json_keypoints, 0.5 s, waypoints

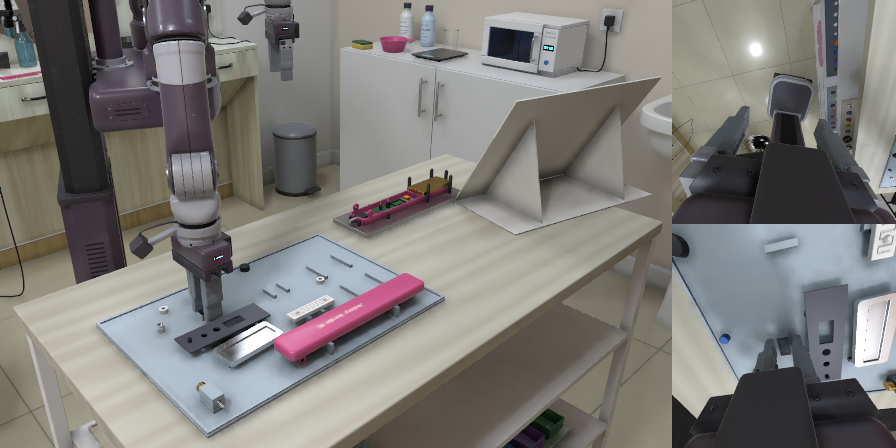R 23 -554 24, 0 0 -100, 39 -92 0, 25. L 332 108 236, 0 0 -100, 0 -100 0, 94. Base. Camera -70 -1414 572, 30 85 -43, 94 -34 0
{"right": {"points": [22.5, -554.1, 143.5, 14.0, -533.0, 23.6, 31.5, -574.2, 23.5]}, "left": {"points": [332.4, 107.6, 355.8, 332.2, 50.7, 235.7, 332.2, 164.7, 235.8]}, "base": [0.0, 0.0, 0.000]}

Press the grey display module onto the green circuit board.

{"right": {"points": [24.4, -554.7, 143.5, 20.7, -545.1, 23.6, 28.5, -563.5, 23.5]}, "left": {"points": [332.8, 107.4, 355.7, 332.5, 50.4, 235.7, 332.5, 164.4, 235.7]}, "base": [0.1, -0.1, 0.001]}
